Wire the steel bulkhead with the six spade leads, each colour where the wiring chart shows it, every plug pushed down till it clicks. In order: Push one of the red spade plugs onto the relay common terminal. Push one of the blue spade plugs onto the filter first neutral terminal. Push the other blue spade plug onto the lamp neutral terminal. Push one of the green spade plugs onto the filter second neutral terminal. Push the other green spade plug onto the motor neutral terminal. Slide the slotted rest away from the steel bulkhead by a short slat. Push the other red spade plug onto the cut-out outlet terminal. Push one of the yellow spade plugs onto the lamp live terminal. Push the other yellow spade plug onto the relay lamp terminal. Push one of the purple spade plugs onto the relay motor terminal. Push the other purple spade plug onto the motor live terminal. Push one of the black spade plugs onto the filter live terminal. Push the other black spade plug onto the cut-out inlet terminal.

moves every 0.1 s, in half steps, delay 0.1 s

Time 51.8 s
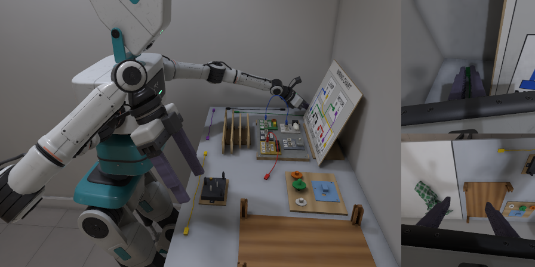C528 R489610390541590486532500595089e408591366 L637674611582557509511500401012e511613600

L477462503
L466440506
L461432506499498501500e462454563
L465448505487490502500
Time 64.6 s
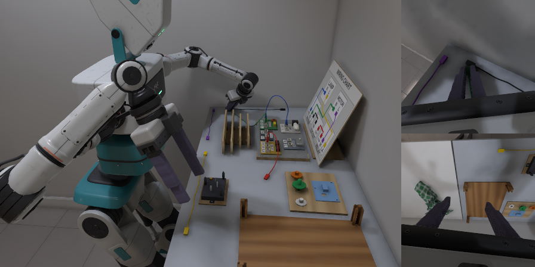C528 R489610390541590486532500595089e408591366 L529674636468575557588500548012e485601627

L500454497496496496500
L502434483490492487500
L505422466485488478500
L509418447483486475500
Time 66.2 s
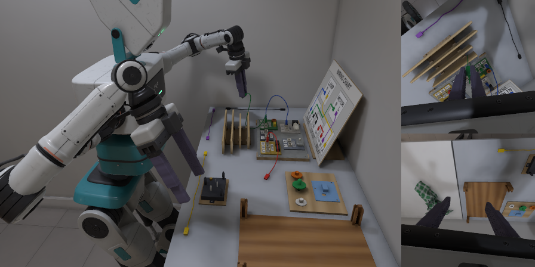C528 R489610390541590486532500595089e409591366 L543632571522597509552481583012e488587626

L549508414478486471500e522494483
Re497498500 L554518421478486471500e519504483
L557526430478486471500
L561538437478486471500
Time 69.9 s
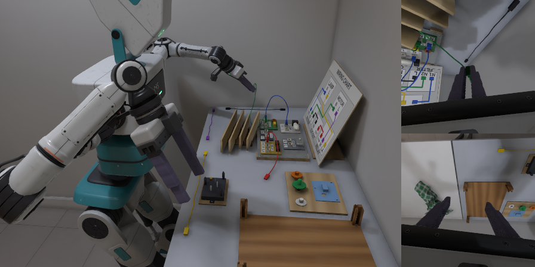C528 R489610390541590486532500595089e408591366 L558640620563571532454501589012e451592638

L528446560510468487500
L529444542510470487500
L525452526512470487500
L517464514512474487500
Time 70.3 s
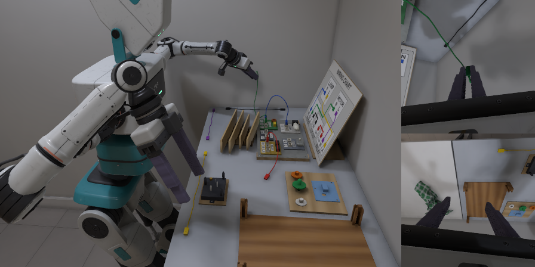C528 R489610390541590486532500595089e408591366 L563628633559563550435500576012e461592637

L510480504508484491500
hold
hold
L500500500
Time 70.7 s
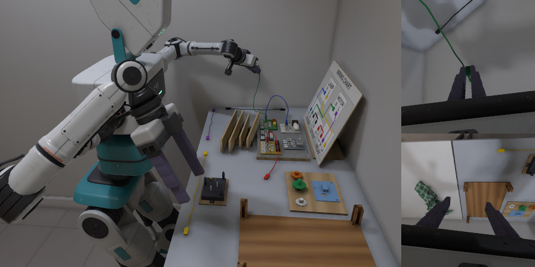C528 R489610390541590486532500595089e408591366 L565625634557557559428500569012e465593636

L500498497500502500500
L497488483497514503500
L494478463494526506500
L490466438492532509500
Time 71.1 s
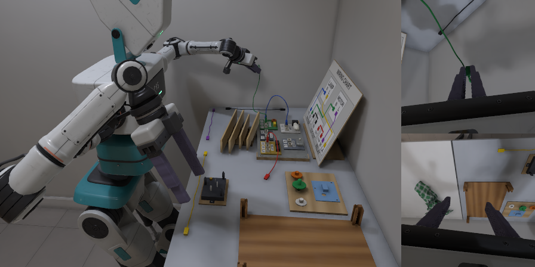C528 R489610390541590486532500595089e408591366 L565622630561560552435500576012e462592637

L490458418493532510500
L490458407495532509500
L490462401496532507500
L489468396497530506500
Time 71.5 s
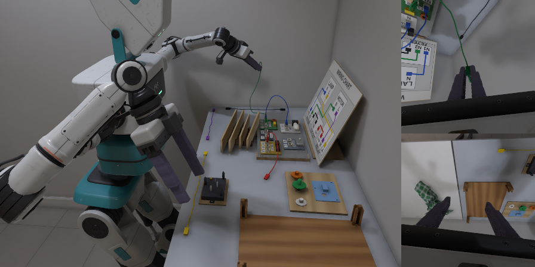C528 R489610390541590486532500595089e408591366 L562613610568566533456500590012e464592636

L492478393497530506500
L496492391499530504500
L496502391497530503500
L501518392499528501500e539492482
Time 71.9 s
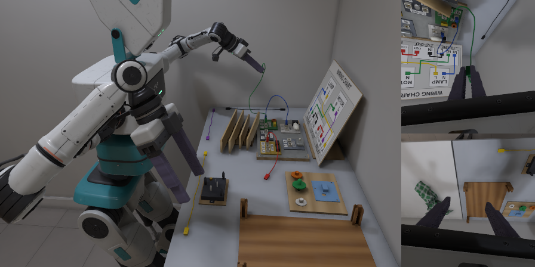C528 R489610390541590486532500595089e408591366 L562610586571568517477500597012e474591633

L505530397499528501500
L508542402500526500500
L512556409500522500500
L517566419499518499500
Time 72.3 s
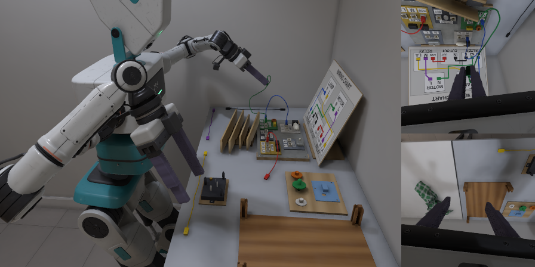C528 R489610390541590486532500595089e408591366 L564620565573568503496500600012e484591628

L520574427499516499500
L521578435499514499500e535518478
L524582440500512497500e533522477
L529584447500512497500e531528477
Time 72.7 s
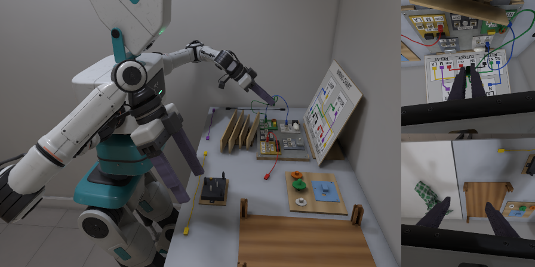C528 R489610390541590486532500595089e408591366 L569637550574568495506500600012e493596623

L530586454500510497500e528532477
L533582463499508496500e524534475
L533576468499508496500e519532477
L534562480499506499500
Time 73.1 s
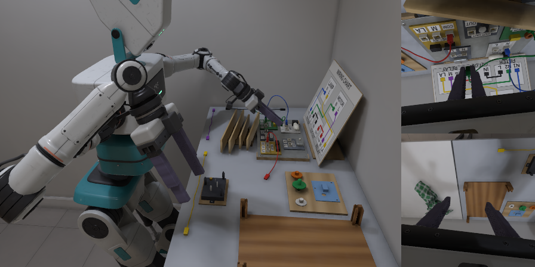C528 R489610390541590486532500595089e408591366 L576655541574566490513500599012e499603617

L532544489499504499500
L525532497
L518524498
L511510500
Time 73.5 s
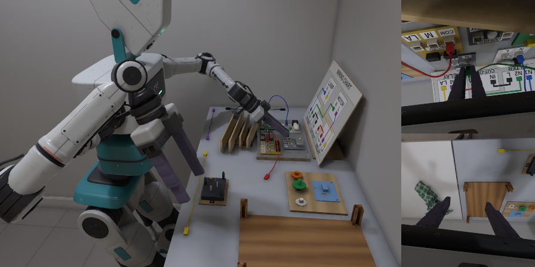C528 R489610390541590486532500595089e408591366 L582663539575565488515500599012e501607614

L503502500
L500500500
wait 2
L501506501
L501512501
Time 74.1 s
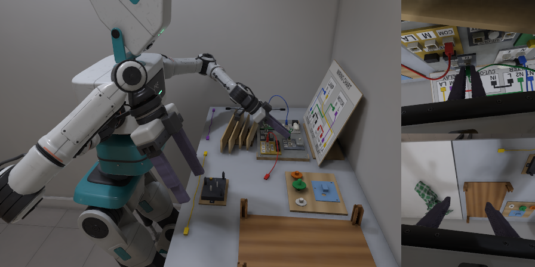C528 R489610390541590486532500595089e408591366 L582664539575565488515500599012e501607614

L501514501
L500512500
L497512500
L497516500
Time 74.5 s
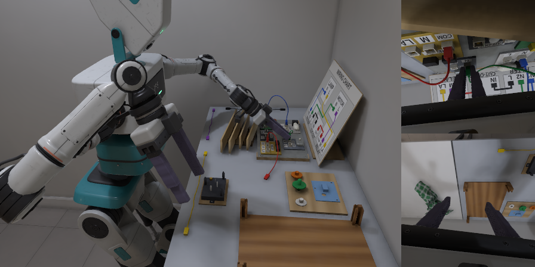C528 R489610390541590486532500595089e408591366 L583666539575565488515500599012e501608614

L497520500
L499524501
L499530501
L499532501
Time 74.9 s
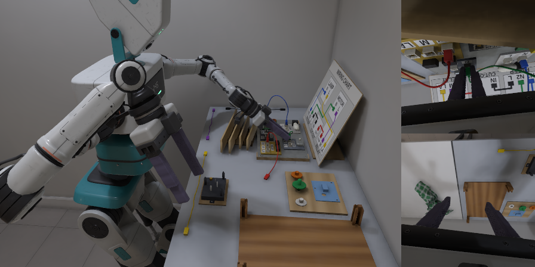C528 R488610390541590486532500595089e408591366 L583667539576564488515500599012e500609614

hold
hold
L499516501
L499506501502502507510
L499504501501502504507
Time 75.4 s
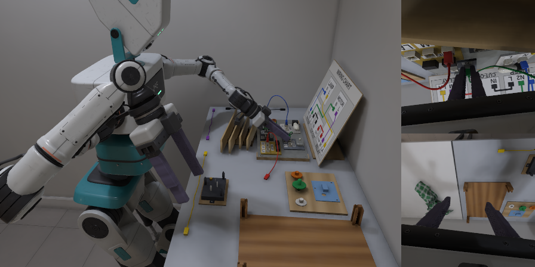C528 R489610390541590486532500595089e408591366 L583667539576564488515500599012e501609614

L497504500500500503500
hold
L499496499
L486484503
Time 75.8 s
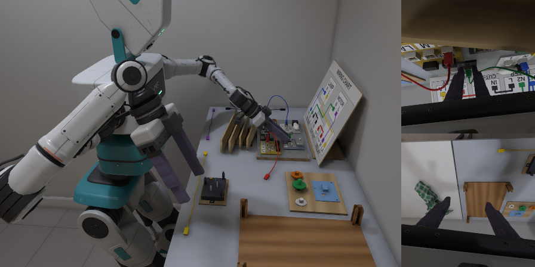C528 R489610390541590486532500595089e408591366 L582668539575565488515500599019e501609614

L469470506
L452456509e482474524
L439446511
L438446513501492504500
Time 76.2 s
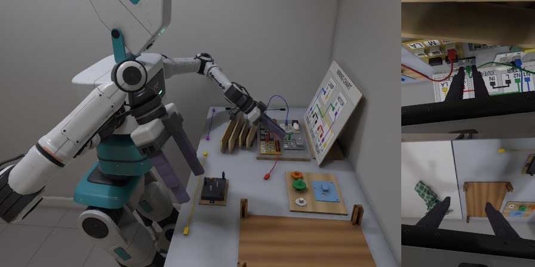C528 R489610390541590486532500595089e408591366 L574660540575565488516500599019e496604619

L444452512502484507500
L458464512502476510500
L472476512500470511503
L482486513502466513500
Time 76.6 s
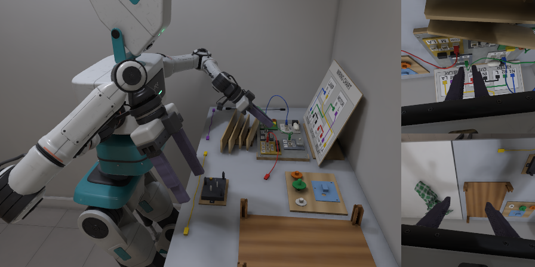C528 R489610390541590486532500595089e408591366 L563651543572569498502501600019e499602617

L486490514502466513507
L489492514499466513500
L490494516497466511500e526494470
L488494516497466511500e525490468
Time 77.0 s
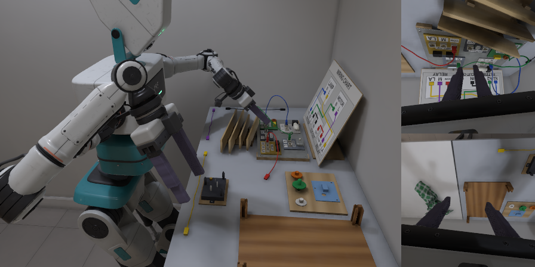C528 R489610390541590486532500595089e408591366 L560648546563576515476500597026e506601609

L488496516496466513506
L489494517496466513500
L488496519495466511500e512488484
L488496519495466511500e511478486
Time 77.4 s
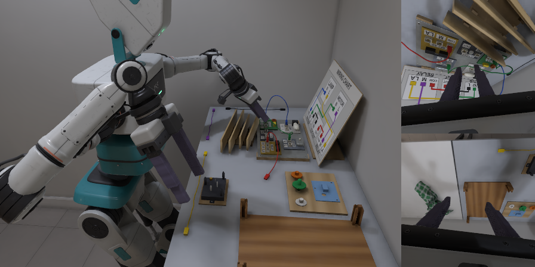C528 R489610390541590486532500595089e408591366 L557647550550582527452500588032e510599605

L488496519495466511504e508472491
L486496517493468510500e504470499
L486496517492468509500e501476501
L486496517492466509500e499476501
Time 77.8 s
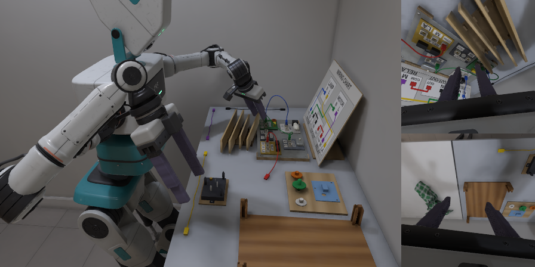C528 R489610390541590486532500595089e409591366 L554646554536587534431500573036e511594603

Re493494502 L486500517490466510500e497476503
L486506514489468509500e496482504
L489510512490468507500e496484504
L492516509489468506500e494482506
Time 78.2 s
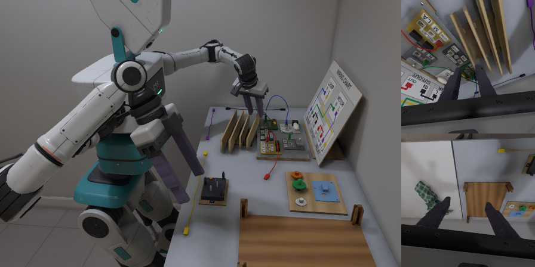C528 R489610390541590486532500595089e408591366 L551647557521591534415500553036e510589604

L494522506490470504500e496486504
L497516503494480503500
hold
L500500500
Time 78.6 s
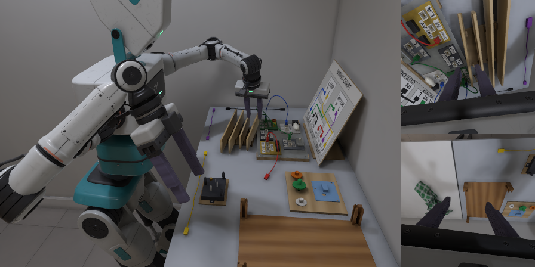C528 R489610390541590486532500595089e409591366 L550650558512594532407500536036e510587605

hold
L500504503500500500488
L501522504
L503542508500502500500
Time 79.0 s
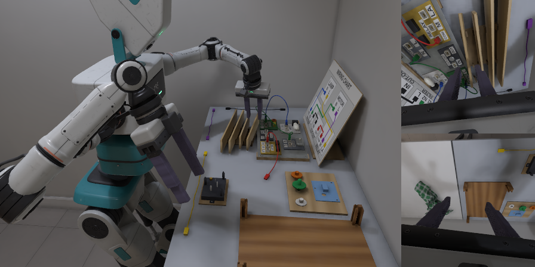C528 R489610390541590486532500595089e409591366 L550652559512594532407500536030e510588605

L503550511
L502546510
L502538507
L503530506
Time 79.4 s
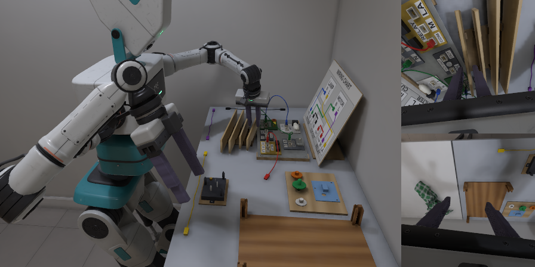C528 R489610390541590486532500595089e409591366 L551662561513594532407500537024e509593606

L500516503
hold
L500500500
L500500500500500500476
hold
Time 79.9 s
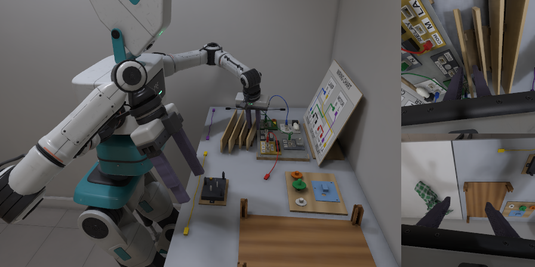C528 R489610390541590486532500595089e409591366 L551664561513594532407500537024e509594606

hold
hold
hold
hold
hold
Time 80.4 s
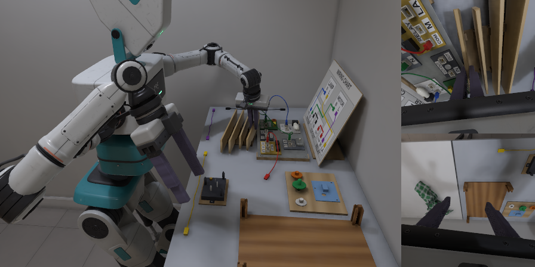C528 R489610390541590486532500595089e409591366 L551664561513594532407500537007e509594606

hold
L499498501500498500500
L499496501500496500500
L496496501500492500500
L493498502500490500500
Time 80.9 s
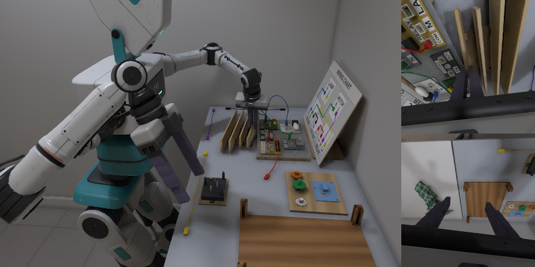C528 R489610390541590486532500595089e409591366 L550664561512594533406500534007e509594606

L494502503500492500500
L499504501497496500500
L500506503492500503500
L501508504487500504500
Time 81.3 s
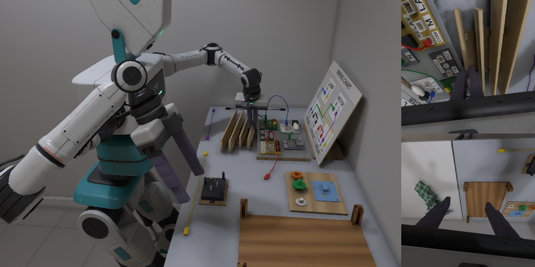C528 R489610390541590486532500595089e409591366 L550665562510595530405500531007e508594608

L501512504486500503500
L501512504487500504500
L501508501492500503500
L501502501
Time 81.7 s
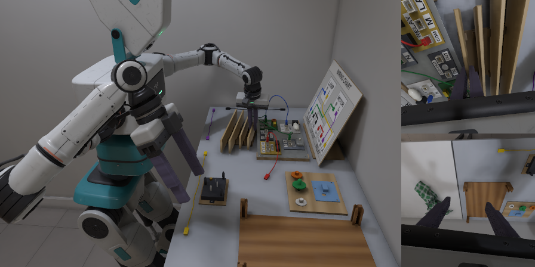C528 R489610390541590486532500595089e409591366 L550667563507597522405500530007e505595611

hold
hold
L497500503499498501500e499490504
L494500506499494501500e494490506
L489500509500488500500e494500506
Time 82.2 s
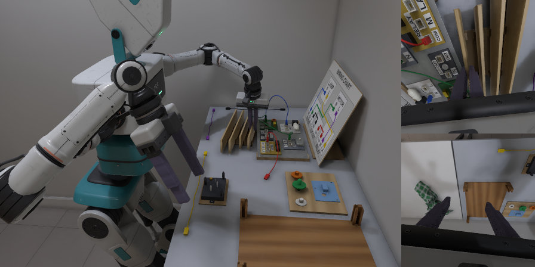C528 R489610390541590486532500595089e409591366 L550666563507597521404500529007e505594612

L485500510500484500500
L482500510500484500500
L485500510500484500500
L487500507500486503500
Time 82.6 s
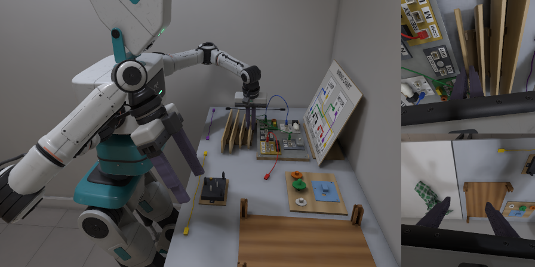C528 R489610390541590486532500595089e408591366 L547667565505597522402501519007e503594614

L489500506500490503500
L494500503500494500500
L497500503
hold
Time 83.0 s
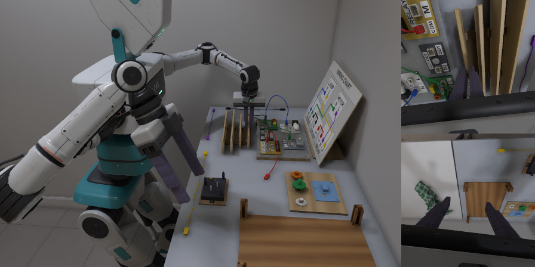C528 R489610390541590486532500595089e408591366 L545666566503597522401500513007e503594614

hold
L499500501500498500510
hold
hold
hold
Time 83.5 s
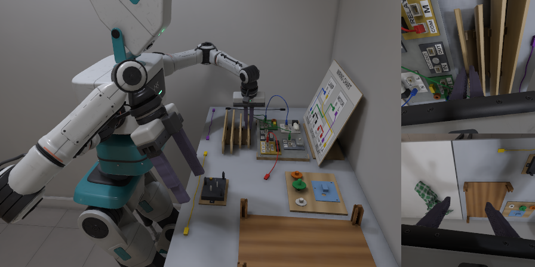C528 R489610390541590486532500595089e408591366 L545667566503597522401501513016e502594614

L501500501501500501500
L502498513504500501500
L503494525508502500500
L505492544513504498500
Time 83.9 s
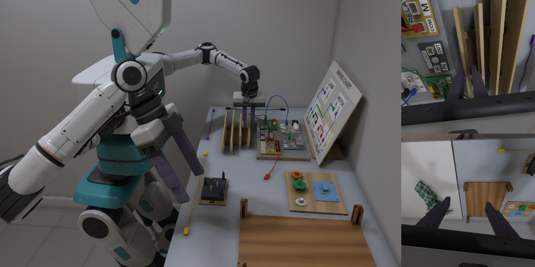C528 R489610390541590486532500595089e408591366 L545666568503597524401500513017e502594615

L508490555516504498500
L510490562518502498500
L510490562518502495500
L507490556514502497500
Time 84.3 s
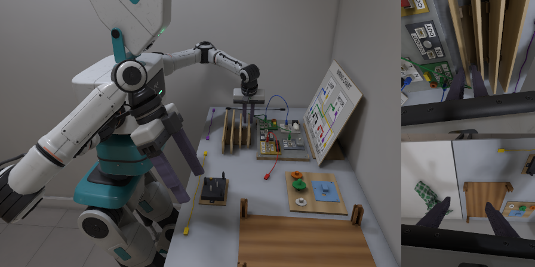C528 R489610390541590486532500595089e408591366 L547664580505593536401499515017e499594617

L507488548510504498500
Re501500499 L508482541507506498500e485488513
L509478534503508500500
L517472522501512501500
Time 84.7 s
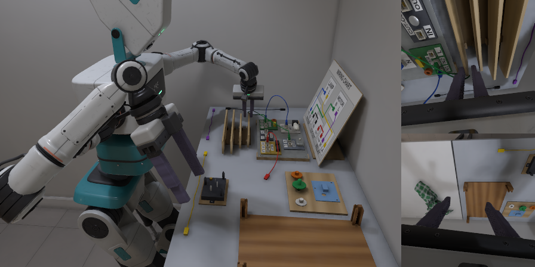C528 R489610390541590486532500595089e408591366 L548661590508591541402500519017e495592621

L529470511500516500500
L535472501500518500500
L532472495500518500500
L518464484497516500500
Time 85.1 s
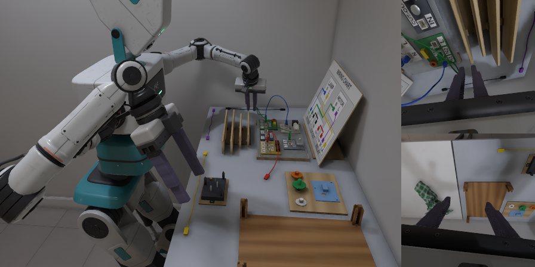C528 R489610390541590486532500595089e408591366 L554655592512591540405499531017e496590621

L504458476493512502500
L498472482496508501500
hold
hold
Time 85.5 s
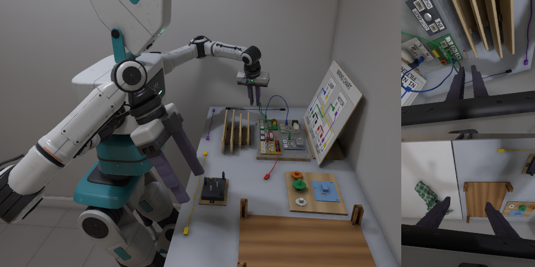C528 R489610390541590486532500595089e408591366 L556648589515592536408499538017e496589620

hold
L493498485486502506500
L485496464475506512500
L479494444471508513500
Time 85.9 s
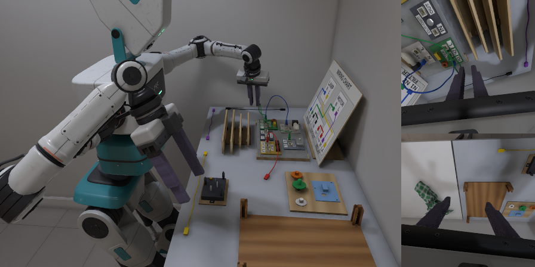C528 R489610390541590486532500595089e408591366 L554647585511596527409499540017e495589621

L475494428469508515500
L473494413468508516500e511492488
Re499500501 L473496404469506518500
L477496400471506516500
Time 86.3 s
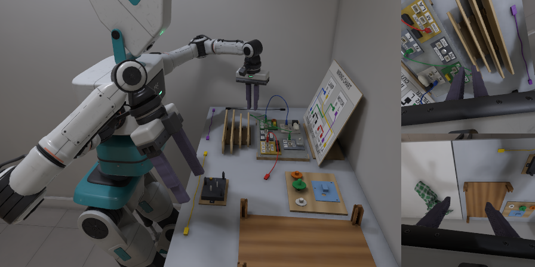C528 R489610390541590486532500595089e409591366 L549646567501600504411499546017e497587619

L478500396468508516504
L481504396469508518500
L485504394469508518511
L491506391469508518500
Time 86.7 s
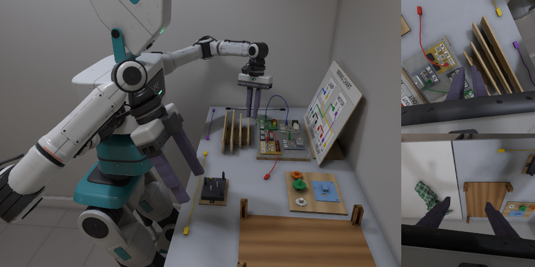C528 R489610390541590486532500595089e408591366 L545647543488597481414499551023e504589612

L495508393471506519511
L499510394472506518500
L502510394472508518506
L508512397473506516500
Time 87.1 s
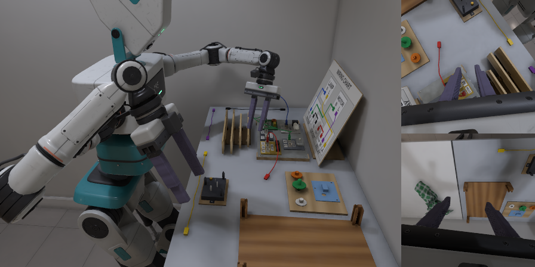C528 R489610390541590486532500595089e408591366 L545649519473588462417499556040e513595601

L515514398475506515505
L521520401476506516500
L522524405478506517500e525530413
L522532419479504516500
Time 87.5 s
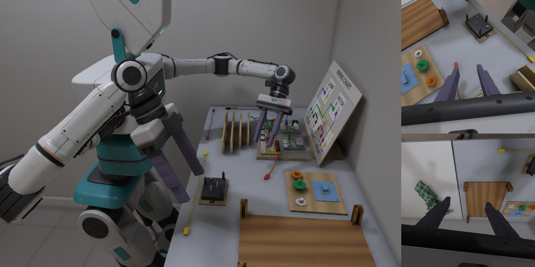C528 R489610390541590486532500595089e408591366 L549653497460576448420499560045e520602582

L520540436480504512500
L512544459485504510500
L507542479489502509500
L504526493493500504500
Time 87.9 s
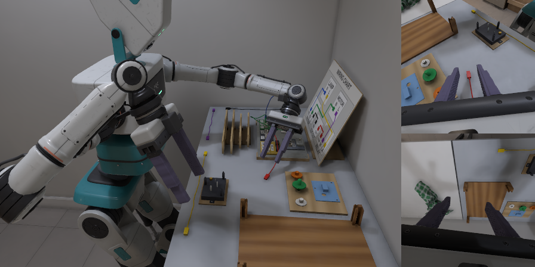C528 R489610390541590486532500595089e408591366 L552662487452565441422499563045e522610567

hold
hold
hold
hold
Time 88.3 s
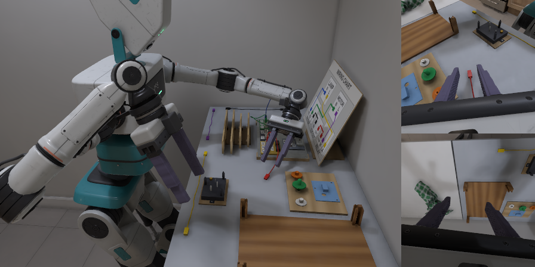C528 R489610390541590486532500595089e408591366 L553663487452564440422500563045e522611567

hold
hold
L503500500
hold
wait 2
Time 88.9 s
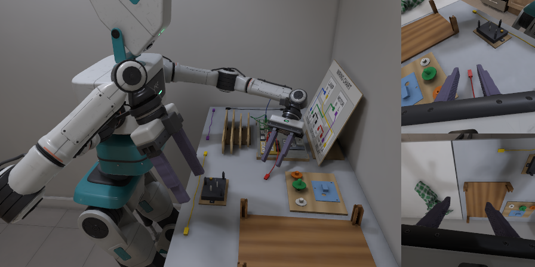C528 R489610390541590486532500595089e408591366 L553663487452564440422500563045e522611566

L494514494500498500479
L488528489500496500500
L488534489501494499500
L490534490501494499500
